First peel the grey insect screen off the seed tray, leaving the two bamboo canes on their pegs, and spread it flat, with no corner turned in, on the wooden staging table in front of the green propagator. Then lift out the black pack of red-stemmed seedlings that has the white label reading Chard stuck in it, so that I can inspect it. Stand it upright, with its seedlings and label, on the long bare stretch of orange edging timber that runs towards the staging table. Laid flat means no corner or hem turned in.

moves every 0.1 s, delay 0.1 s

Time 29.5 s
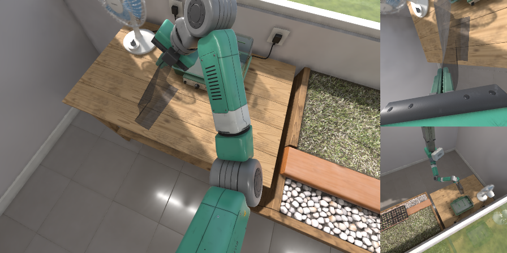C568 R478595339443579523574561470002e528595257

R545533482501500501500e515523469
R543536482501500502500e510524469
R541537483500500502500
R540539484500500502500
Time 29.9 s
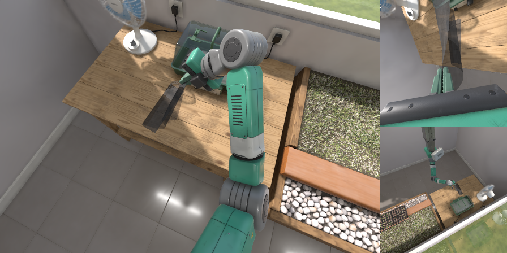C568 R495609332442578524572563471002e534604244

R539540484500500502500
R537541484501500502500
R535541485501500502500
R533542486
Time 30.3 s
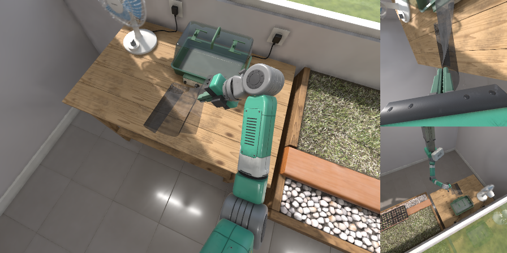C568 R511624326439575525570566472002e535612234

R532542487500500501500
R530542488501500501500
R528542489501500501500e502507487
R526541489501500501500e502505489
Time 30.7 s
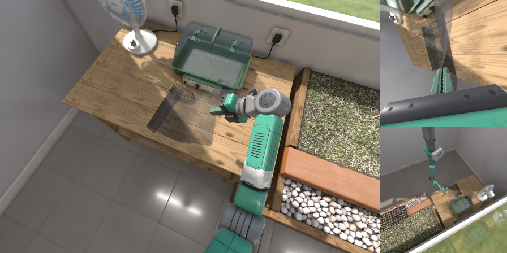C568 R523641321437574525568568473002e535617227

R525540489500500501500e502503492
R523538491500500501500
R520537492500500501500
R519536493501500501500
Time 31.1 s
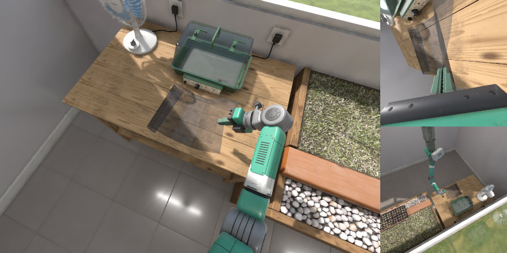C568 R532656317436572525567569473002e535618223

R518535492501500501500
R517530493
R515525494500501500500
R512520496
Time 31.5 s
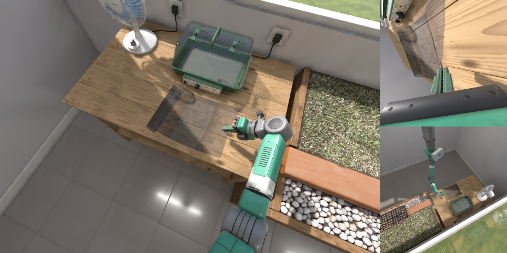C568 R539669315434571526566571474002e536618224

R509516496
R506509498500500500500
hold
hold
